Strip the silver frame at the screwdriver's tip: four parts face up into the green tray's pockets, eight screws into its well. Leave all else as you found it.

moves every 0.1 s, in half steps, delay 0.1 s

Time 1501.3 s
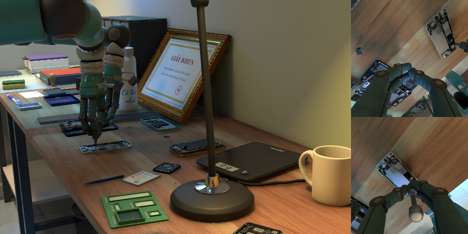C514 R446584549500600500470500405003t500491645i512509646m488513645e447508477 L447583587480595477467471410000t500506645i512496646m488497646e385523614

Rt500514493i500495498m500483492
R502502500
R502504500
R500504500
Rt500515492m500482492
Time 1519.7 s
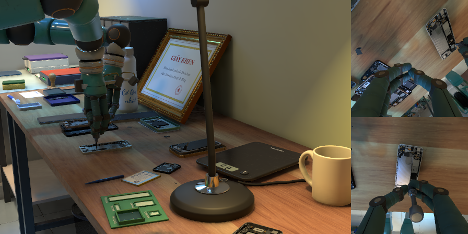C514 R445584550500600500555500416004t500491645i512509646m488513646e445498480 L447583587480595477467471410000t500506645i512496646m488497646e385523614

hold
R500504500t500516492i500493497m500481491
Rt500519490i500491496m500479490
R500504498t500521489i500490496m500477489
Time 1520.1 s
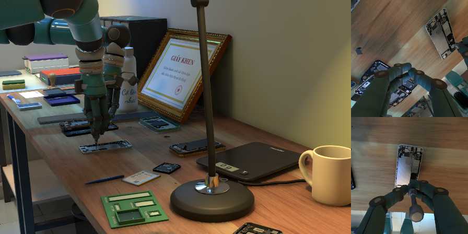C514 R445584550500600500555500416003t500491645i512509646m488513645e445498480 L447583587480595477467471410000t500506645i512496646m488497646e385523614

hold
hold
hold
hold
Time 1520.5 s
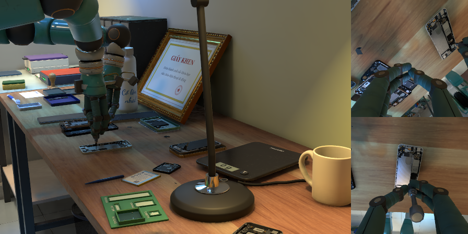C514 R445584550500600500555500416003t500491645i512509646m488513645e445498480 L447583587480595477467471410000t500506645i512496646m488497646e385523614

hold
hold
R500504500
hold
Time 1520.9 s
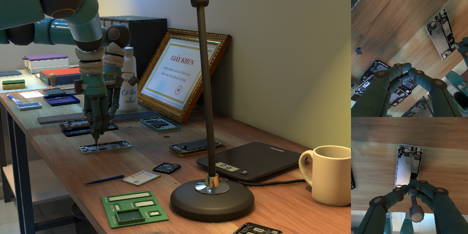C514 R445584550500600500555500416003t500491645i512509646m488513645e445498480 L447583587480595477467471410000t500506645i512496646m488497646e385523614

hold
hold
hold
R500502498
